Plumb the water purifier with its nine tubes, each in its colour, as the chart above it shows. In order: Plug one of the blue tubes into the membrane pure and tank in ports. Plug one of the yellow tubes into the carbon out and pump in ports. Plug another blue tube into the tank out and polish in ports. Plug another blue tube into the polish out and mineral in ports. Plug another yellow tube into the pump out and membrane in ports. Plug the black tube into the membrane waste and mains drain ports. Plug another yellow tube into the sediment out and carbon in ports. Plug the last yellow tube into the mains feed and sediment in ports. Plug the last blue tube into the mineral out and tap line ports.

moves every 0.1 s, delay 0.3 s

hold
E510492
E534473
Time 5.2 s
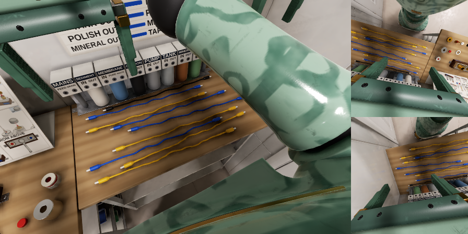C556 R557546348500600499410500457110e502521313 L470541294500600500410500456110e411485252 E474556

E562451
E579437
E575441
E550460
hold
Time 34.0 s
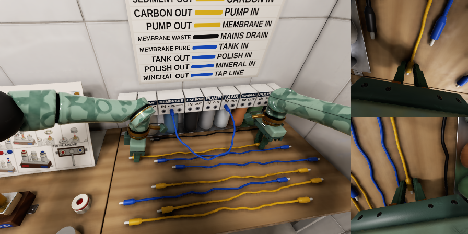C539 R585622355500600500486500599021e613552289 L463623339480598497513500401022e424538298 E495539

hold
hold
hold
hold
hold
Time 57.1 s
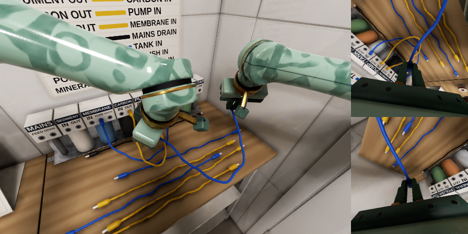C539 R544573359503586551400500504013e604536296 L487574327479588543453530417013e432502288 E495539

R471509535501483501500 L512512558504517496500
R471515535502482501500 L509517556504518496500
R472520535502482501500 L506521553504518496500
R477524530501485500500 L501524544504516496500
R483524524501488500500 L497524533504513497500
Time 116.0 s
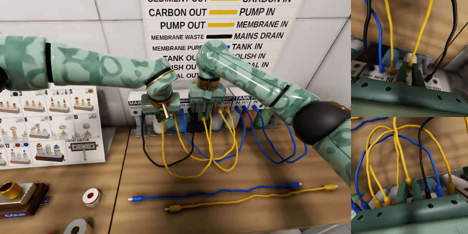C539 R524589358500600500400500492013e574552307 L489590356497592539400500491014e433518295 E495539

R500499499
hold
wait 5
R500499508499499500500 L500499506499500500500
R500499516499498500500 L499499513498500501500
R499499517 L499500515
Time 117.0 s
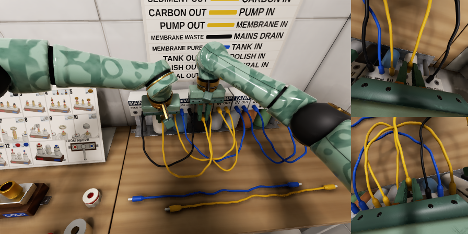C539 R524589359500600499400500492013e573552307 L489591356497592538400500492014e433518296 E495539

R499499514 L499499513
R498498513 L499498512
R498498513 L498499513
R499499514502500500500 L498500514
R499499513 L498500513502500500500
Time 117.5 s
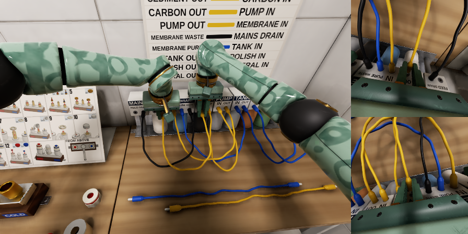C539 R524589366500600498400500490013e564549309 L489591362496593536400499492014e438521297 E495539

R499499511 L498500512
hold
R500499503 L500500503
R500499498 L500500498
R500499497 L500499497501500500500
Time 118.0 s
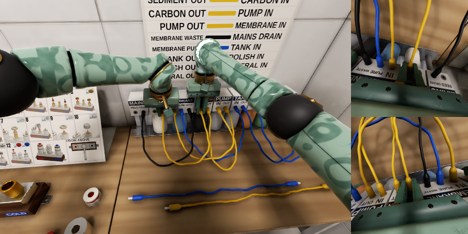C539 R523590370500600497401500490013e559548310 L488591367496593536400499492014e439523299 E495539

hold
hold
R500499498499500500510 L499499498500499500510
R500499498499500500508 L499499498500499500508
hold
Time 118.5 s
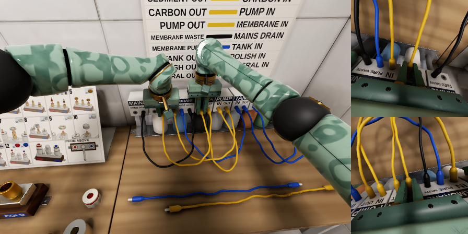C539 R524589368500600499400500490013e563549309 L488591365496593537400499492014e438522297 E495539

hold
R500497500 L501498499
R500485500 L501487494
R502472499501501500500 L502474488
R514465494502505500500 L503467482500495500500
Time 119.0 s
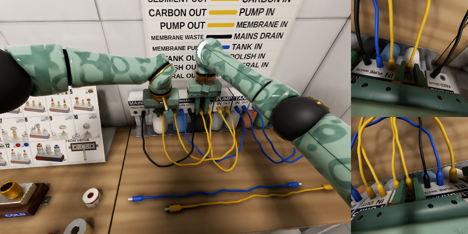C539 R524589368500600498400500490021e562549309 L488591365496593537400499491022e438522297 E495539

R529467488503511500500 L504469477500489500500
R541477482504516500500e555497492 L506481473500485500500
R546488476504518500500 L507493470500482500500
R548496471504519499500 L506502468499480500500
R549499469503519499500 L506505467499480500500
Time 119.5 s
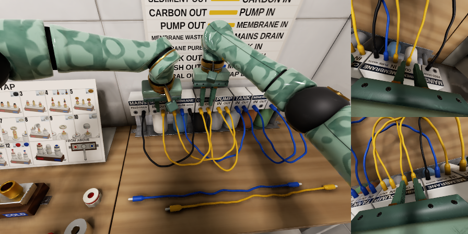C539 R531576365500600502400500501021e576543308 L490578357493593537402500482022e437511293 E495539

R549500469503519499500 L506506467500481500500
R549500470503519499500 L506506466500481500500
R549500470503520498500e544499468 L506507466499480500500
R549500469503520497500 L507507466499480500500
R549501469503519497500 L507508466500480501500
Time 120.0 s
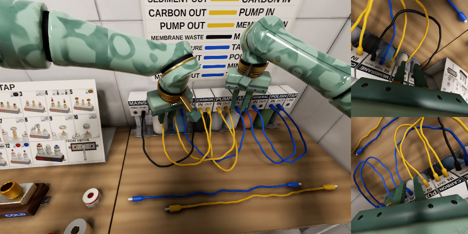C539 R556574351503599511406499533021e606542295 L493579341481592533414500449022e442507291 E495539

R548501469503519497500 L506509465500480501500
R548503469503519496500 L506509466500480500500
R547505469503519496500 L506509467500481500500
R546508470503519496500 L506511468499481500500
R545511471502520496500 L506513468499480500500e508511504
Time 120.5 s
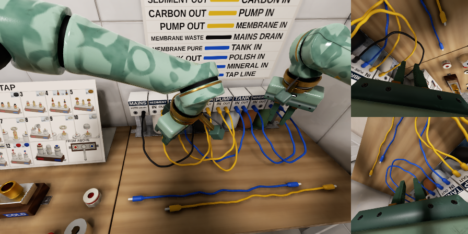C539 R581575337512598515423499563021e625541275 L496584323470592524438500422022e448506291 E495539

R542514473502520495500 L506516470500480500500e509514505
R540518474502519495500 L506518472500481500500e510517506
R538524475502519495500 L505520473500481500500e510517506
R535530477502519495500 L505523475500480500500
R529538480501518494500 L504527479499480500500
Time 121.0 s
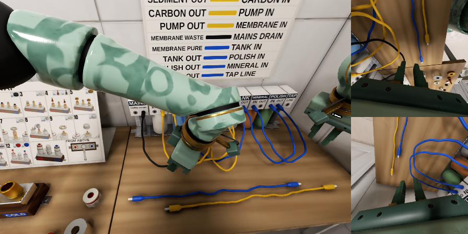C539 R604580322524596515449500586021e635542255 L499591307464592512468500405022e454512292 E495539

R524543483501517495500 L503530483499482500500
R516542488501514496500 L502528488500486500500
R510536492501511497500 L501523492500489500500
R504526496500507498500 L501515496500493500500
R501516498500504498500 L500510499500496500500
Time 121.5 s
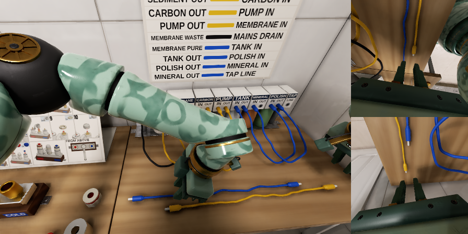C539 R620599312535593508479500598021e638543245 L501604296461592499502500400022e457523295 E495539

R500508499
R499503500 L500502499
hold
hold
hold
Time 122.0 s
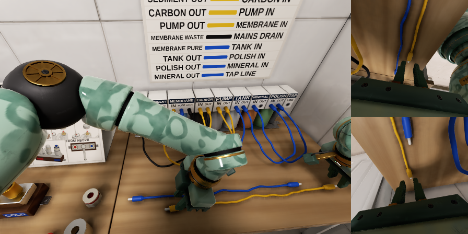C539 R622610311539592504488500599021e638545247 L502611295461592496511500401022e458527296 E495539

R498508500 L500508500500499500500
R498517501500499500500 L500518500
R500523501500498500500 L498524500
R503522501 L495523500
R503516500 L495518499
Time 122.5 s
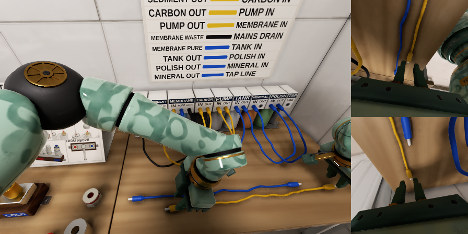C539 R621612311539592505488500599021e637546248 L502613295461592495512500401022e459530297 E495539

R503509500 L496511499
R502505499 L498505499
hold
L499502500
R500501499
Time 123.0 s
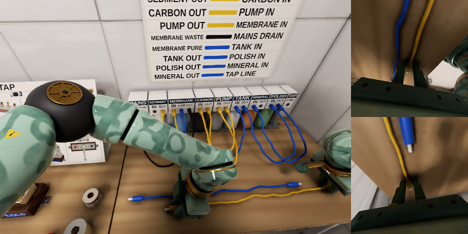C539 R622621312538592505486500599021e637547249 L500622294461592495512500401021e459535297 E495539

R500502499500500500479 L499502500500500500478
hold
hold
hold
hold
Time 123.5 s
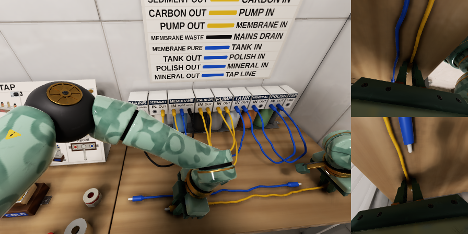C539 R622621312539592506486499599014e637547249 L500622295461592495512500401013e459535297 E495539

hold
R498488499499498500500 L499488500500502500500
R495474499500496501500 L500473500501504500500
R488458500502494501500 L500457500502507500500
R481451499502491501500 L498449500503510501500
R473450500503489501500 L495447501504513500500
R467453501503488501500 L493451501504515500500
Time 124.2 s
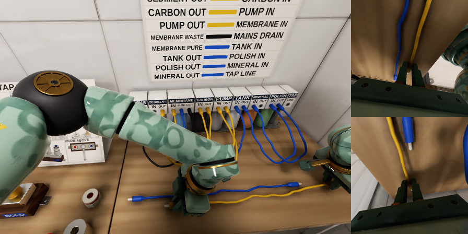C539 R620612312537592509481498598014e638545246 L500613295461592499506501400013e457527296 E495539

R460457501503487501500 L491457502504516500500
R455461501503486502500 L489461503505516500500e484470489
R451468503504486502500 L487468506505517500500
R447473507504485502500 L485474510505517499500
R444479511504485502500e486499542 L485480515504517499500
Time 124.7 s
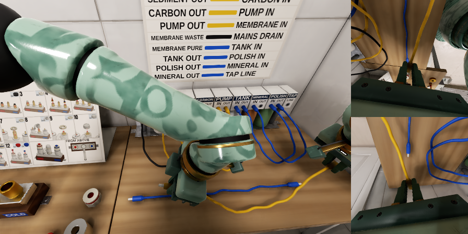C539 R602588312532592523460492591014e637543248 L496588296464592516480509402013e450507291 E495539

R443484513503485503500e481496545 L484485519504516498500
R443488515503485503500 L484489521504516498500
R442490516503485504500 L484491521504516498500
R442492517504485504500 L484493522504515498500
R443494518504485504500 L484495524504515498500
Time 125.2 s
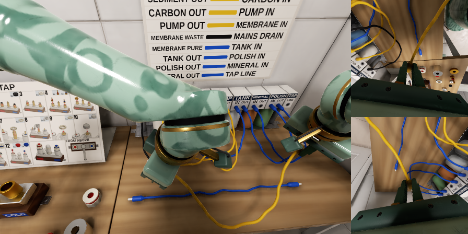C539 R574578317521591536438484577014e629541269 L489579304474591533452517414013e436499287 E495539

R443496519503485504500 L484496525504514497500
R442498519503485504500e463511535 L484497525504514497500
R442499519503485504500e462515531 L484499524503514497500
R443499519503485504500e462518527 L484500525503514497500
R443500520503485505500e460519524 L484500526503514497500
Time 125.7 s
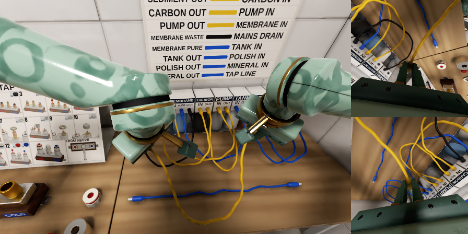C539 R544575326505590544421477557014e612543290 L480576317489589544432525431013e420499284 E495539

R443502520503485505500e459522520 L484502526503514497500
R443503521503485505500e457524517 L485503527503515496500
R444504521502485505500e457526513 L485503527502515496500
R445507523502484506500 L484506528502515496500
R446508524502484506500 L485508530502516496500
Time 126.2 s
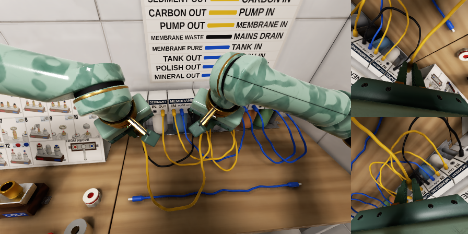C539 R515575336487588546411470533014e590552303 L472577331506587549418532453013e404506281 E495539

R448512526502484506500 L486513531502517495500
R452516527502483506500 L487515531502517495500
R462520526502485506500 L490518529502515495500
R475521522502488506500 L494519524501512496500
R487517516501491504500 L497516517501509497500
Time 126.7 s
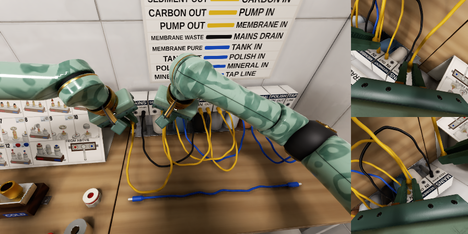C539 R487580348467586540408462506013e569564306 L465583346527585546410539479013e394519279 E495539

R495512511501495502500 L499511510501505499500
R499506506501498501500 L500506504501502499500
R501503502 L501502501500501500500
hold
hold
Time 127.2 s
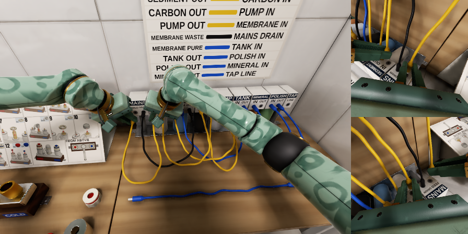C539 R479588356457583536410457493013e563570304 L463591354537583542410544492013e393527281 E495539

hold
hold
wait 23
R501498501499499501500 L501500502499501500500
R501497503498498501500 L501500505
R501498506 L500499507
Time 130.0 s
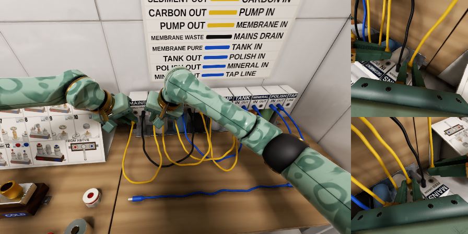C539 R479588356457583536410457493013e563570304 L463591355537583542410543492013e393527282 E495539

R500499508 L499499508
R499499509 L499499509
R499499510 L500500511
R499499512 L500500512
R499499513501500500500 L498499513501500500500
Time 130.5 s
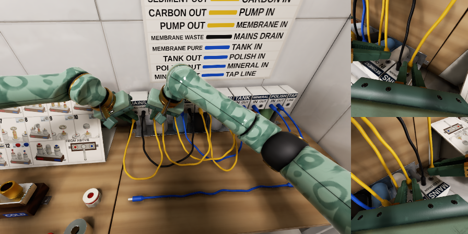C539 R479588359456583533411456492013e561569304 L463591358537584541410543493013e395528284 E495539

R499499514 L498499514
R499499513 L499500514
R499499512503501501500 L499500513503499500500
R500499507 L499500508
R500498502502501501500 L500500503
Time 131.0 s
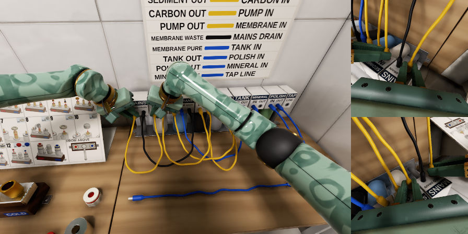C539 R479588365456584532410456492013e558567306 L463591364537584540410543493013e398530287 E495539

R501498498 L500500499502499500500
R501498497501500500500 L500499498
R501498497
L500499499500500500500
hold
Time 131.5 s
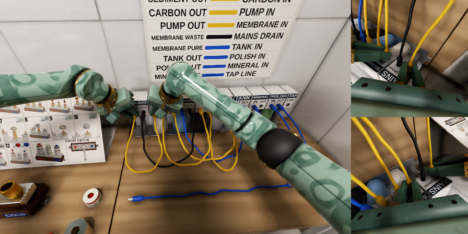C539 R479588364456583534411456492013e559567305 L463591362537583541410543493013e397529285 E495539

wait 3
L500499498
hold
hold
R501498497500500500510 L500499498500500500510
R501498497500500500505 L500499498500500500505
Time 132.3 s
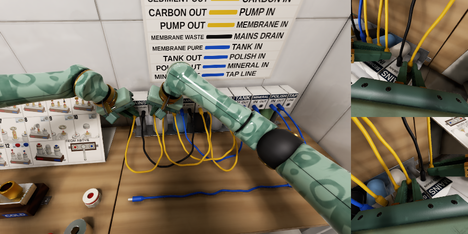C539 R479588364456583534411456492013e559567305 L463591362537583541410543493013e397529285 E495539

L500499498
hold
R502496498 L498495496500498501500
R506488494 L493486489500496501500
R508482492 L489480482500492502500
R508483493 L487480477499487503500e490475485
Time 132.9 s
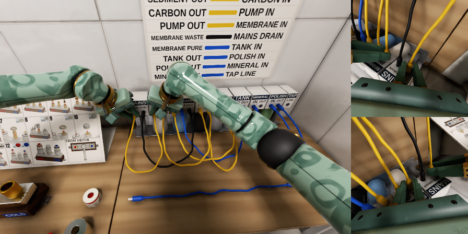C539 R479587363456583534411456492018e559567305 L463591362537583541410543493018e397529285 E495539

R507487495500501500500 L488483476499483504500e493474486
R507490496500502499500 L488487476499482504500e497477488
R509492496500504498503 L489490477498482504503e499479490
R511493496500507497500 L490490478498482504500
R515494496500511496500 L491491478498482504500
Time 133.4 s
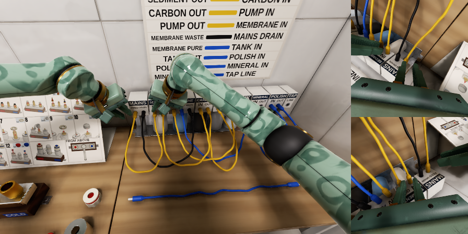C539 R483581361456583535411456492018e564565306 L457582353524585547412539474018e392518278 E495539

R518493496500513495500 L491493478498482504500
R519493496500514494500 L491493479497483503500
R520494496500516493500 L492494479497483503500
R520494496500516493500 L493495480497484503500
R519495496499515494500 L494496482497486503500
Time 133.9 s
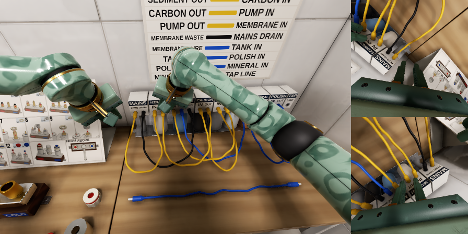C539 R490577359468585541408462508021e568561307 L452578342503587549422533446021e393509274 E495539

R516496496499512495500 L495496486498488502500
R511497497499509496500 L496498490498492501500
R506498498499505497500 L498498494499495501500
hold
R501499499
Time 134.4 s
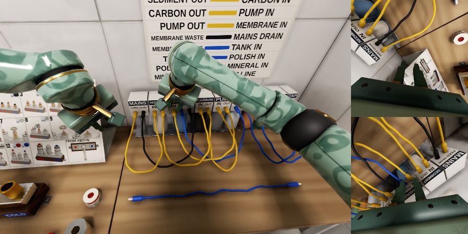C539 R499575357488588547409471531021e569554308 L448576333487589544437527427021e395504273 E495539

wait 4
L500500500
hold
hold
hold
B498501497
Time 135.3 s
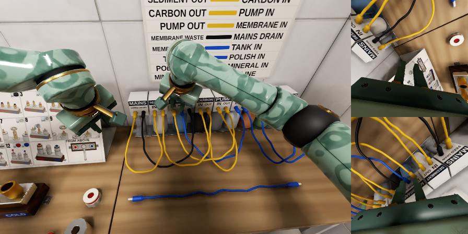C539 R500575357491588546410473534021e569553308 L448576332486589543439526425021e396504274 E495539

B493501486
B485502470
B477504454
B471505441
B467506433
B465507428
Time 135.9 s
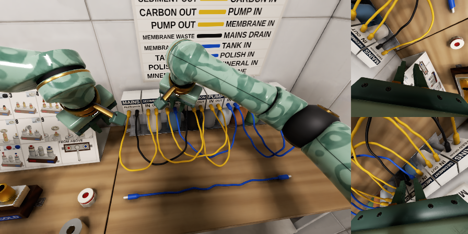C539 R500575357491588546410473534021e569553307 L448576332486589543439526425021e396504273 E495539

B464507426
B465507430
B469506437
B475504448
B482503463
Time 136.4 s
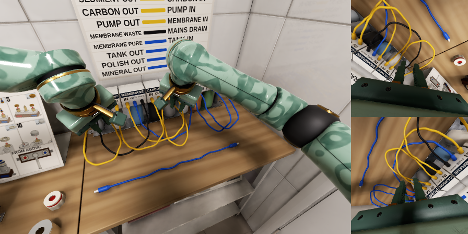C539 R500575357491588546410473534021e569553308 L448576332485589543439526425021e396504274 E495539

B489501479
hold
hold
hold
hold
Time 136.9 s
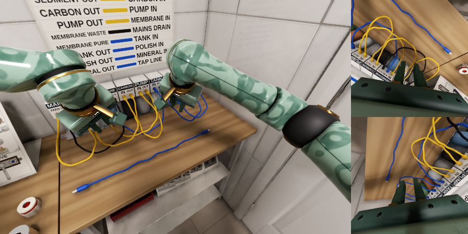C539 R500575357491588546410473534021e569553308 L448576332485589543439526425021e396504274 E495539

hold
hold
hold
R505499502500503499500 L496500496499495501500
R511499505500506498500 L491500492498490501500
R516500508499508497500 L486500488497485502500
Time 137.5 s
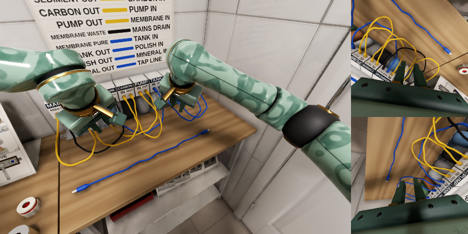C539 R500575357491588546410473534021e569553308 L448576332486589543439526425021e396504274 E495539

R519501509498510496500 L483500485497482502500
R520501509498511496500 L482501484496481502500
R520501509499511496500 L483501484496480502500
R520501510499511495500 L483502484496480502500
R520502510498511495500 L483503484496480501500
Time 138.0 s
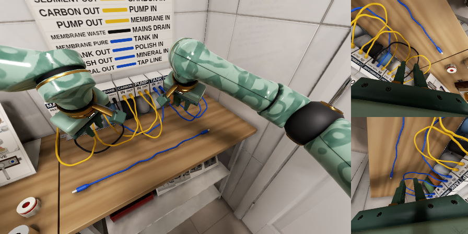C539 R507575361501589545414478546021e570550308 L442576327474590535457522412021e397502273 E495539

R519503509498511496500 L483504484495481501500
R520504508498511496500 L484505484495481501500
R520506508498511496500 L485506484495480501500
R519507508498511496500 L485508484496480500500
R518509508497511497500 L486510484496480499500
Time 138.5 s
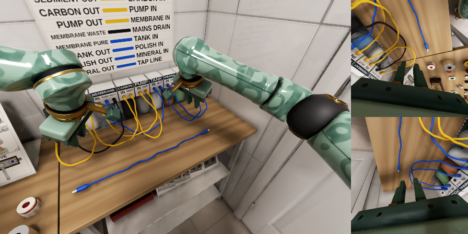C539 R517577366517590540423486563021e570547309 L433578319463591517490514401021e396502272 E495539

R517513507497511497500 L486514485496481499500
R516523506498510496500 L489523487495481499500
R513533504498510496500 L491534489496482499500
R508545501498508498500 L495545493497485499500
R504551499498507498500 L498552496497488499500
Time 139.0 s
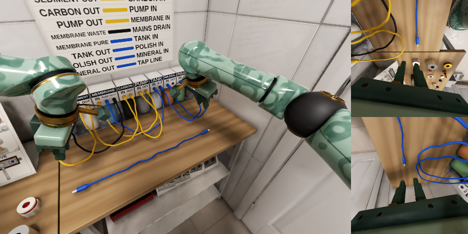C539 R527583371529590531437494577021e567547309 L425584312461592496525507403021e393507273 E495539

R501549498499505498500 L501549498498490499500
R499539499499504499500 L502539499499492499500
R497523502 L505523501500495499500
R494509504500501500500 L508509503
R495500503 L507501503
